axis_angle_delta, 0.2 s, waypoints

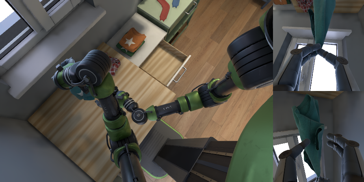R 474 31 1066, 88 45 -18, -46 89 0, 45, tips 0 -32 146, 12 30 147, -12 30 147. L 563 57 1342, 68 -15 -72, 15 99 -7, 0, tips 0 2 140, 12 -2 143, -12 -9 145. Base. Camera 210 106 1918, 15 -24 -96, -79 -61 3

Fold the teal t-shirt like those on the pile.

right position: 1.3 0.9 -0.1; rotation: 0.01 0.02 1.00 3.6; gripper: 4.5; thumb: 0.0 0.0 0.0; index: 0.0 0.0 0.0; middle: 0.0 0.0 0.0
left position: 0.0 0.0 0.0; thumb: 0.0 -1.3 -0.7; index: 0.0 1.0 -0.5; middle: 0.0 1.6 -0.7
base: 0.0 0.0 0.0
